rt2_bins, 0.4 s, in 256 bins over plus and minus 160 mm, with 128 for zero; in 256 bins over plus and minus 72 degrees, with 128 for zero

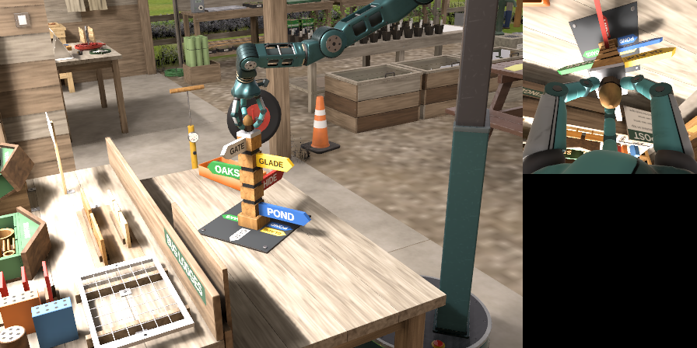R 575 291 378, -1 0 -100, -56 83 1, 36, tips 0 -27 151, 23 13 152, -22 13 152. Base. Camera -90 1878 892, 34 -86 -38, -94 -35 -5

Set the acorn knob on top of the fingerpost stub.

0 129 127 129 142 133 180 188 128 128 128 129 128 127 127 129 128 128 128 128
